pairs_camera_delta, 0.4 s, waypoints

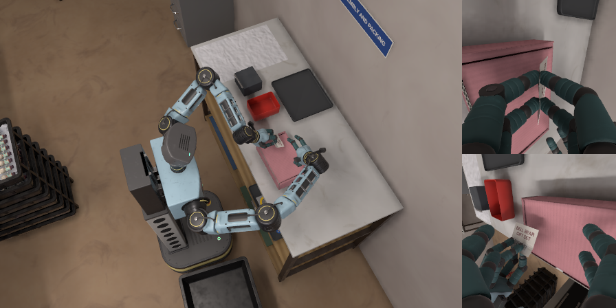R 300 -19 1747, -25 -26 93, 30 90 33, 99, tips 19 -58 131, 19 58 131, -19 59 131, -19 -57 131. L 197 -70 1814, 66 6 75, 63 -57 -52, 0, tips 18 6 130, 19 -5 131, -19 -4 130, -19 6 130. Base. Camera 2519, -3 -45 -89

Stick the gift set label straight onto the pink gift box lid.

R: position x=+0 y=+1 z=+0 grip=+1 thumb thumb_x=+0 thumb_y=+0 thumb_z=+1 index index_x=+0 index_y=+0 index_z=+0 middle middle_x=+0 middle_y=-1 middle_z=+0 ring ring_x=+0 ring_y=+0 ring_z=+0 | L: position x=+27 y=+67 z=-1 rotation rx=-0.3 ry=+0.0 rz=+1.0 thumb thumb_x=+0 thumb_y=-15 thumb_z=-8 index index_x=+0 index_y=+21 index_z=-12 middle middle_x=+0 middle_y=+23 middle_z=-15 ring ring_x=+0 ring_y=-20 ring_z=-12 | base forward=+0 left=+0 turn_left=+0.0
